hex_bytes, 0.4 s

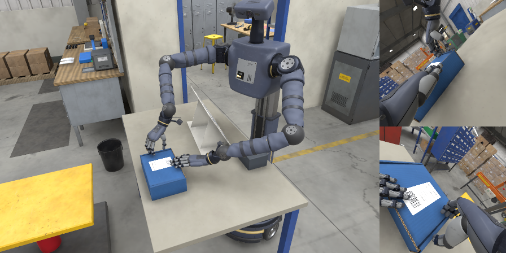R -203 803 1114, -1 100 -1, -72 -1 -69, 54, tips 15 12 125, 21 81 125, 4 82 125, -12 82 122, -28 84 109. L -40 872 1020, -39 92 7, 90 40 -16, 30, tips 55 -104 74, 27 -143 97, 4 -154 101, -18 -145 98, -40 -124 84. Base. Camera 1720, -2 51 86, 100 5 0

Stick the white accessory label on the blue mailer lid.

74F7655C88008008006B78008008008008008008007EA7F18008008008008008007EE776632800800800BDC80080080080B7F07EF80180C7FF80482281B800800800800800800
